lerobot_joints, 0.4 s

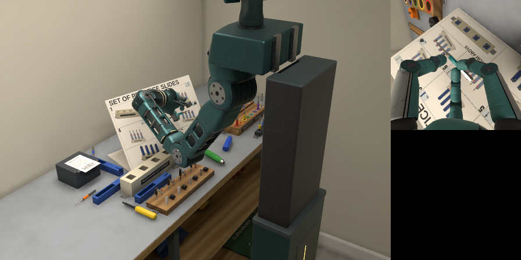R joints 12 29 91 -77 -89 -100, 529 -296 181, 18 -66 -73, 34 74 -58, 15, tips 0 -27 153, 9 5 150, -8 5 149. Torso joints 714. Base. Camera -495 912 922, 54 -70 -46, -80 -60 -2
{"j1.pos": 12.0, "j2.pos": 29.0, "j3.pos": 91.3, "j4.pos": -76.9, "j5.pos": -89.2, "j6.pos": -99.5, "grip.pos": 10, "thumb_x.pos": 0.0, "thumb_y.pos": -27.3, "thumb_z.pos": 152.8, "index_x.pos": 8.8, "index_y.pos": 5.1, "index_z.pos": 149.7, "middle_x.pos": -8.1, "middle_y.pos": 4.7, "middle_z.pos": 149.5, "t1.pos": 714.3, "forward.pos": 0.0, "left.pos": 0.0, "turn_left.pos": 0.0}

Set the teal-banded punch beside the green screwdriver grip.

{"j1.pos": 17.7, "j2.pos": 24.9, "j3.pos": 79.3, "j4.pos": -78.1, "j5.pos": -88.2, "j6.pos": -98.2, "grip.pos": 0, "thumb_x.pos": 0.0, "thumb_y.pos": -27.5, "thumb_z.pos": 152.8, "index_x.pos": 1.2, "index_y.pos": 0.3, "index_z.pos": 144.9, "middle_x.pos": -0.6, "middle_y.pos": 0.0, "middle_z.pos": 144.8, "t1.pos": 714.3, "forward.pos": -0.1, "left.pos": 0.0, "turn_left.pos": 0.0}
